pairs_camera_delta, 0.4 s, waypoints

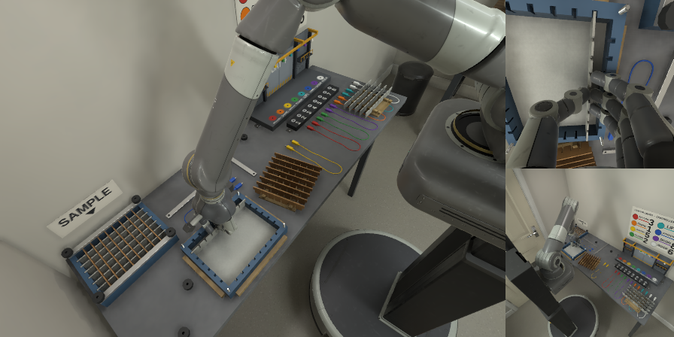R -99 163 798, -1 58 82, -76 -54 37, 0, tips 0 -11 175, 30 10 178, 0 10 178, -30 10 178. Base. Camera 1556, -7 -64 -77

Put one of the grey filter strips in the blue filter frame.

position x=+0 y=+2 z=+3 rotation rx=-0.1 ry=-0.1 rz=+0.1 thumb thumb_x=+0 thumb_y=+8 thumb_z=-4 index index_x=+0 index_y=-5 index_z=-2 middle middle_x=+0 middle_y=-5 middle_z=-2 ring ring_x=+0 ring_y=-4 ring_z=-2 | base forward=+0 left=+0 turn_left=+0.0
